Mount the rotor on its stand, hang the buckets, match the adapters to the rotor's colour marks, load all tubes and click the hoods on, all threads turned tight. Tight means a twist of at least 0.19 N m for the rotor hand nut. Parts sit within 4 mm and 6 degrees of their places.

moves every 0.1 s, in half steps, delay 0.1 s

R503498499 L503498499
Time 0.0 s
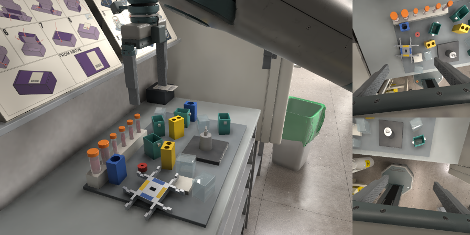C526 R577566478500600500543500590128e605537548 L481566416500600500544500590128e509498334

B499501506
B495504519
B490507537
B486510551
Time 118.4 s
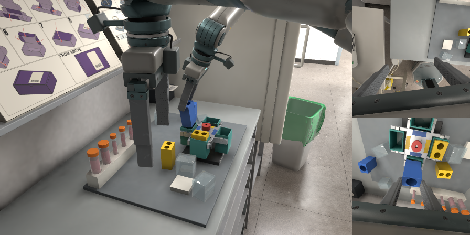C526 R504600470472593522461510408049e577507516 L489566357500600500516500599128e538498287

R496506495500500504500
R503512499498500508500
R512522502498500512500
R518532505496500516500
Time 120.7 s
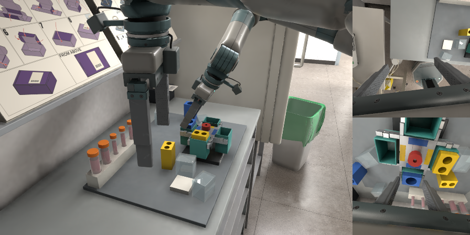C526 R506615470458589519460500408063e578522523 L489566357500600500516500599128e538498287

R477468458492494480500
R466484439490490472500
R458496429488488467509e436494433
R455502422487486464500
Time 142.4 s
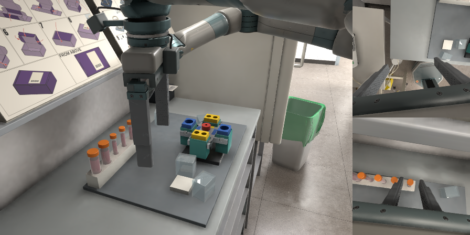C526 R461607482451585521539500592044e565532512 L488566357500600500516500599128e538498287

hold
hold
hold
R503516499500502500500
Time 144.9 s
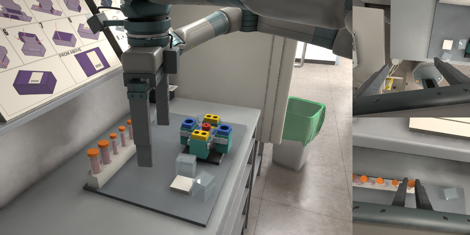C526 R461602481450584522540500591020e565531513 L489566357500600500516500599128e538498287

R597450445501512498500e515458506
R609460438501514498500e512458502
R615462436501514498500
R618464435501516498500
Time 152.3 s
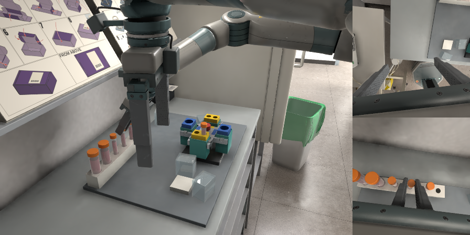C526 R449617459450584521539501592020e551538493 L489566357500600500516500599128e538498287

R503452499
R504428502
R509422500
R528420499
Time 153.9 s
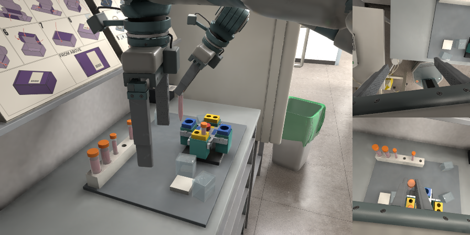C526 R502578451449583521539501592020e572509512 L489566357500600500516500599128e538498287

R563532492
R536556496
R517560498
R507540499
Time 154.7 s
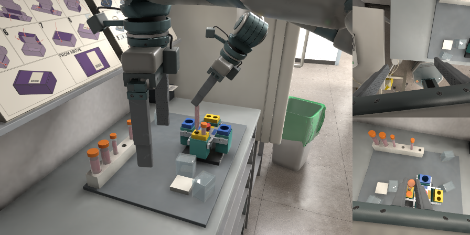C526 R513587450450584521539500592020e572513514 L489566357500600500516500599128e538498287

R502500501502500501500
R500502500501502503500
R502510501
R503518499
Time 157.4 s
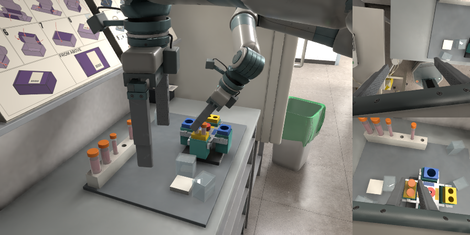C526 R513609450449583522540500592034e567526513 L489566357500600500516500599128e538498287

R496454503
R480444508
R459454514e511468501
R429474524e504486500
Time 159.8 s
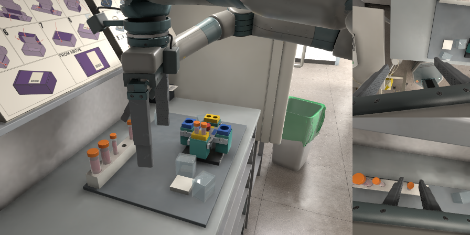C526 R454610471450584522539500592043e557532502 L489566357500600500516500599128e538498287

R503540499
R503526499
hold
R503500499500500500500
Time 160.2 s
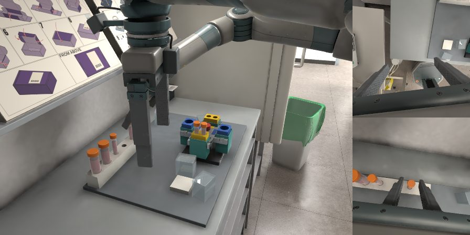C526 R454617471450584522539500592043e557536502 L488566357500600500516500599128e538498287

R504498500500500500487
hold
hold
hold
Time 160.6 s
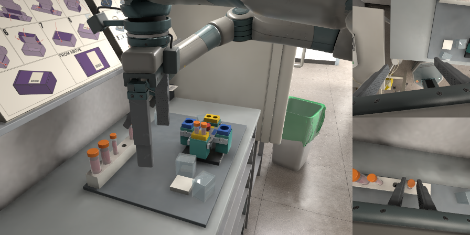C526 R454617471450584522539500592030e557537502 L489566357500600500516500599128e538498287

R503498499500500500487
hold
hold
hold
R503474499500500500496
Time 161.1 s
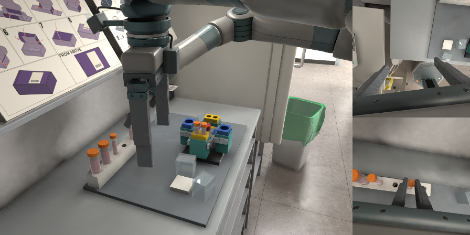C526 R454617471450584522539500592020e557537502 L489566357500600500516500599128e538498287

R503452499
R502432501
R506426501
R524422501500504500500
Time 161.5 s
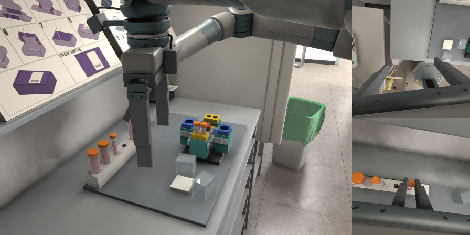C526 R454609471450584522539500592020e557533503 L489566357500600500516500599128e538498287

R546424504500508500500
R579434508500516500500e531450527
R606446513500520500500
R622454512499524497500
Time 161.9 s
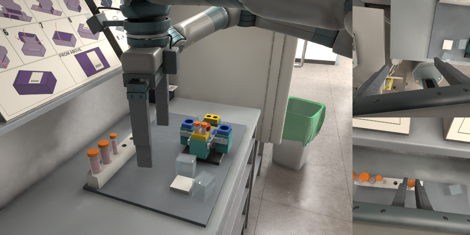C526 R463597471451583525545500589020e562525506 L488566357500600500516500599128e538498287

R629458513499524497500
R629458513499526497500
R630460514501526498500
R631466512501526498500e542468531
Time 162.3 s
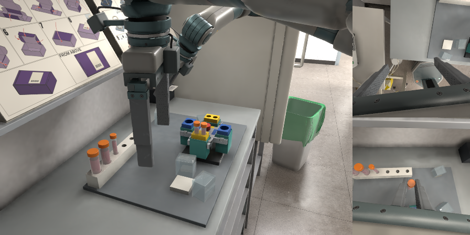C526 R485589473455584531557501582020e571518515 L489566357500600500516500599128e538498287

R634474511501526498500e538472527
R636484512501526498500e536478526
R636492512501526498500e534486525
R633496513501526498500e530490520
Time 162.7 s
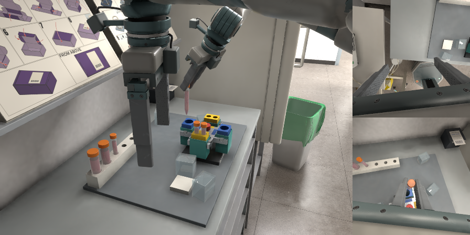C526 R509584475460583538569500572020e579512521 L489566357500600500516500599128e538498287

R625500511501526498500e526494520
R599512509499520497500e515500510
R571524506499514497500
R539522503499508497500
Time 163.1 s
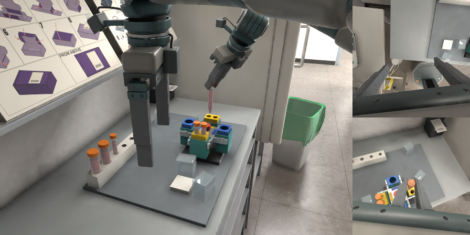C526 R529585477465583543578500562020e585511524 L489566357500600500516500599128e538498287

R518512500
hold
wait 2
R503498499502502501500
R502500501
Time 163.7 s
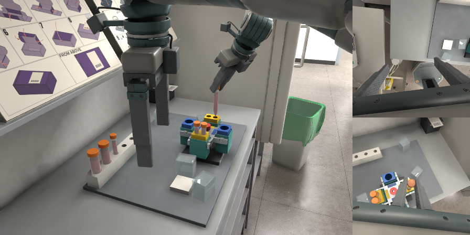C526 R532588478467584544580500560020e585512525 L489566357500600500516500599128e538498287

R502508501501502503500
R503518499
R503532499
R503542499
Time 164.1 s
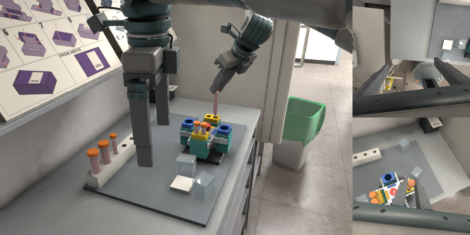C526 R532589478467583545580500559020e584513525 L489566357500600500516500599128e538498287

R503556499
R501564498
R503566499
R503562499
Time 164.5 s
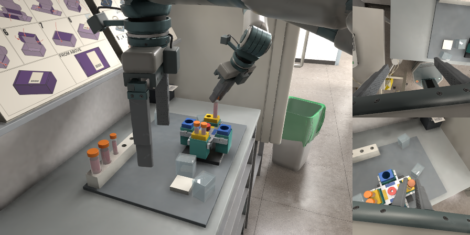C526 R532599478467583545581500559020e581519525 L489566357500600500516500599128e538498287

R503546499
R503532499e489516494
hold
hold
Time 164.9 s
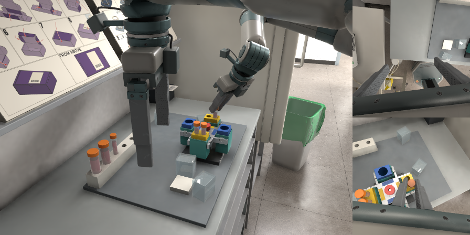C526 R532608478467583545580500559020e579525524 L489566357500600500516500599128e538498287

hold
R503498499500500500514
hold
hold
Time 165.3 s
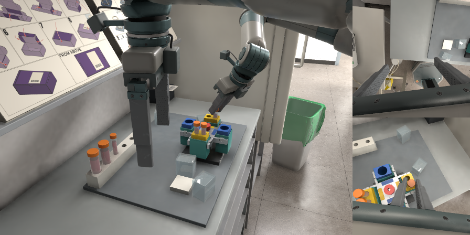C526 R532609478467583545580500559034e578524524 L489566357500600500516500599128e538498287

hold
hold
hold
hold
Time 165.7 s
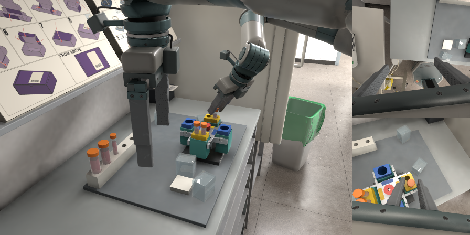C526 R532609478467583545580500559034e578524524 L489566357500600500516500599128e538498287

R501474498
R496452495500498500500
R475442487500496500500
R454452476500492500500
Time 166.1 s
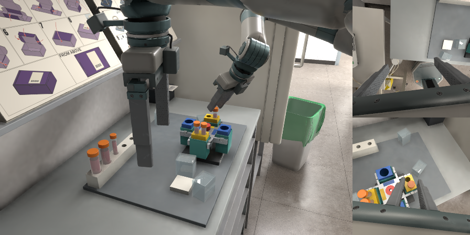C526 R531604477466583544580500560034e579522524 L489566357500600500516500599128e538498287

R425472463500488500500
R401488453500484500508
R388500446500482500500e444500443
R385504444502480501500
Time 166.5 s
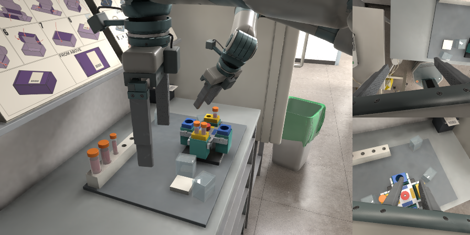C526 R517600471464583542575500566042e575519519 L489566357500600500516500599128e538498287

R385504444501480503500
R385506444499480502500
R385506444499480502500
R383506443499480502500
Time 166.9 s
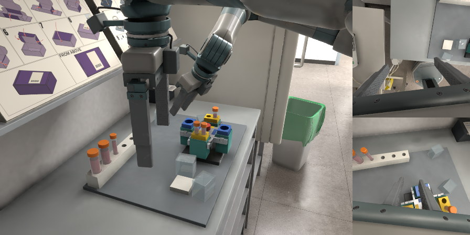C526 R496601461460584537567499574042e565520509 L489566357500600500516500599128e538498287

R383506443499480502500
R383506443499480502500
R383506443499478502500
R385506444501478503500e455524422
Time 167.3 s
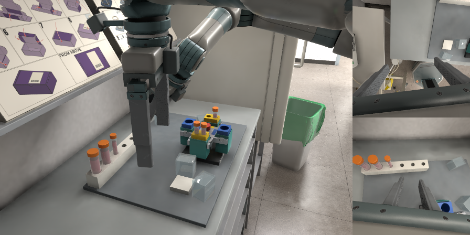C526 R475602452456584532558499581042e556523497 L488566357500600500516500599128e538498287

R385504444501480503500
R387506445501480503500
R388508446499480502500
R395510450499482502500
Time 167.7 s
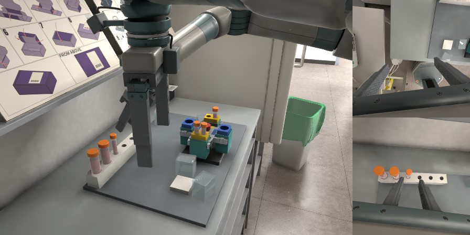C526 R453604442453584527548499588042e548527483 L489566357500600500516500599128e538498287

R418518462498486504500
R444526473500490504500
R472522488
hold
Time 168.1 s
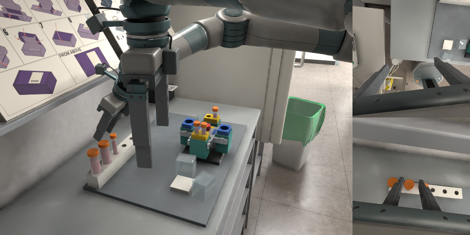C526 R439608435450584522541500591042e542534469 L488566357500600500516500599128e538498287

hold
hold
hold
hold
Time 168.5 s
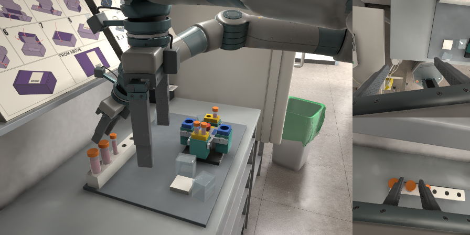C526 R438609435449583522540500592042e542536468 L489566357500600500516500599128e538498287

hold
hold
R503498504
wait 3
R506514501498498499500
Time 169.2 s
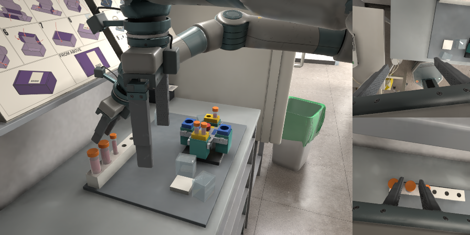C526 R438609435449583522540500592042e542536468 L489566357500600500516500599128e538498287

R506530501499498497500
R506542501
R504542500
R504528500
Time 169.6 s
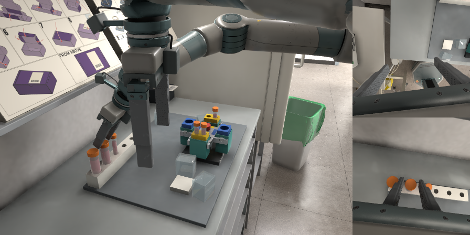C526 R439614435450584521539500592042e542538468 L489566357500600500516500599128e538498287

hold
hold
hold
R504498502500500500487
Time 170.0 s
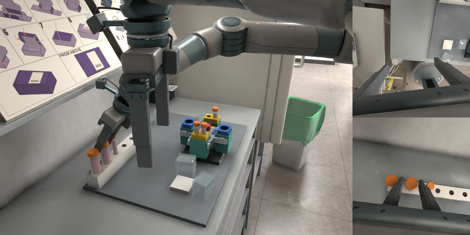C526 R439617435450584521539500592042e542540468 L489566357500600500516500599128e538498287

hold
hold
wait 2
R502498501500500500495
hold
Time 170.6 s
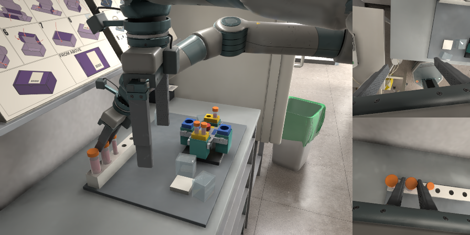C526 R439617435450584522539500592033e542540468 L489566357500600500516500599128e538498287

hold
R504498502499500502500
hold
hold
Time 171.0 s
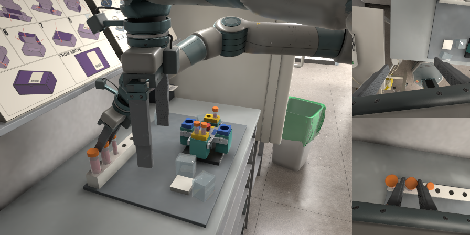C526 R439617435450584522539500592033e542540467 L489566357500600500516500599128e538498287

hold
R502476501
R502452501
R504430500
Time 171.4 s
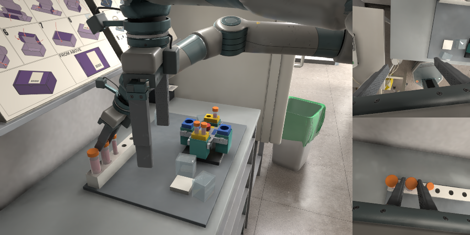C526 R439615435450584521539500592033e542540468 L488566357500600500516500599128e538498287

R510422503
R528420508500506500500
R552420513500512500500
R584430521498520499500
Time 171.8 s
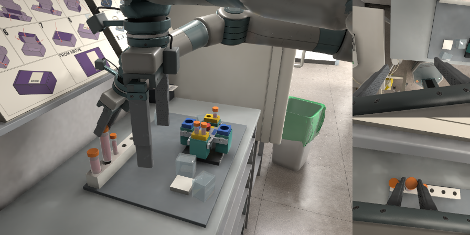C526 R441602435450584522541500591033e543532470 L489566357500600500516500599128e538498287

R609440530498524499500
R625448534499528497500
R629450534501528498500
R630450532501530498500
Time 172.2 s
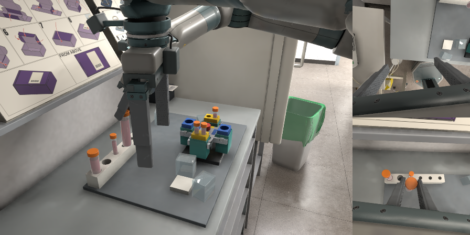C526 R460591440454584529554501584033e548521481 L489566357500600500516500599128e538498287

R630452532501530498500e536448544
R630452532499530497500
R632452533499530497500
R632452533499532497500
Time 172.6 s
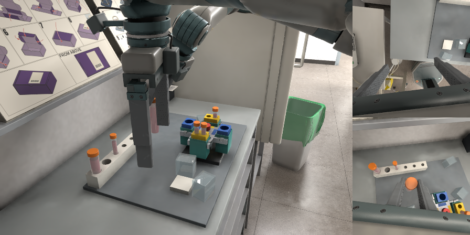C526 R482583445459584536568501574033e555511490 L489566357500600500516500599128e538498287

R632454533499532497500
R632464533501532498500
R635478535501532498500e533470531
R636492533501532498500e533472528
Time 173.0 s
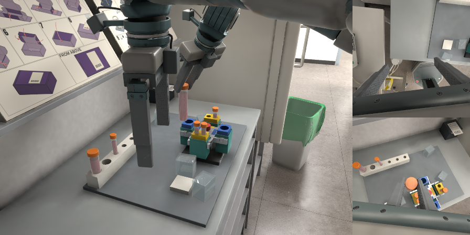C526 R505575451467584543580501560033e563504497 L489566357500600500516500599128e538498287

R636506533499532497500e537458519
R629532529499530497500e527472514
R617552527499526497500e512496511
R587562519499520497500
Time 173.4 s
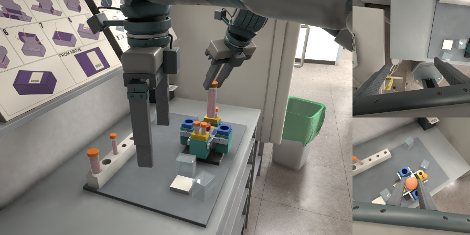C526 R528578456475584548590501544033e569498501 L489566357500600500516500599128e538498287

R554560513499514497500
R527540505
R512518502
hold
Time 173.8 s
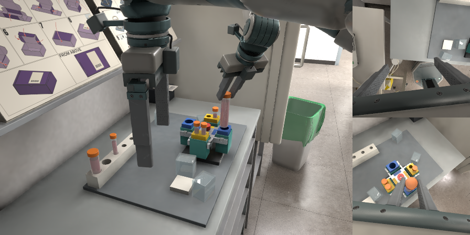C526 R537587458480585549593500537033e568501503 L488566357500600500516500599128e538498287

hold
hold
hold
hold
R501500498
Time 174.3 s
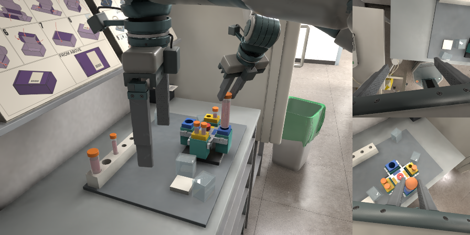C526 R538587458480585549593500537033e568501503 L489566357500600500516500599128e538498287

hold
hold
hold
R502498501504500502500
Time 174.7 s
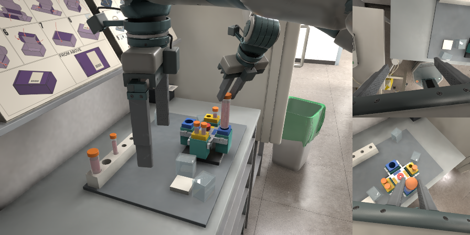C526 R537588458480585549593500537033e568502503 L489566357500600500516500599128e538498287

R502500501506500501500
R502508501506500501500
R502518501
R502532501
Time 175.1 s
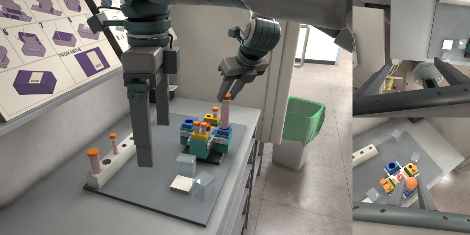C526 R537589458480583552593499537033e567502501 L489566357500600500516500599128e538498287

R502542501
R504556500
R503564499e475542491
R503566499e475544491
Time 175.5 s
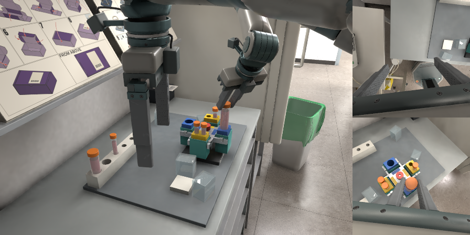C526 R537597458480583552593499537033e564507500 L489566357500600500516500599128e538498287

R503560499e479542493
R503546499e484534496
R504532500
R504516500
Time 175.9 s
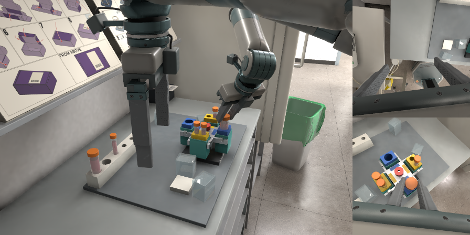C526 R537607458480583552593499537033e560514499 L488566357500600500516500599128e538498287

hold
hold
hold
R502500501500500500514
hold
